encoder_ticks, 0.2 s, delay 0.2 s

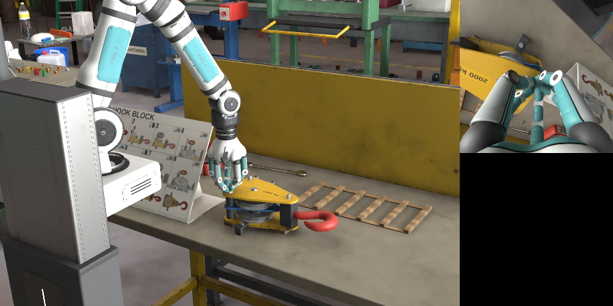R joints 26 13 137 0 30 -96, 381 -154 117, 0 0 -100, 35 94 0, 8, tips 0 -10 142, 10 -6 144, 10 8 143, -4 13 144, -15 1 144. Torso joints 697. Base. Camera -907 -1144 833, 74 57 -35, 59 -80 -4
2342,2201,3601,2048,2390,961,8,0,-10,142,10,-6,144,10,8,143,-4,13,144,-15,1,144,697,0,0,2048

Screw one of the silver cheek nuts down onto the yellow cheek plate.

2342,2205,3601,2045,2385,1479,0,0,-7,141,1,0,137,2,2,138,0,0,137,-1,-1,137,697,0,0,2048
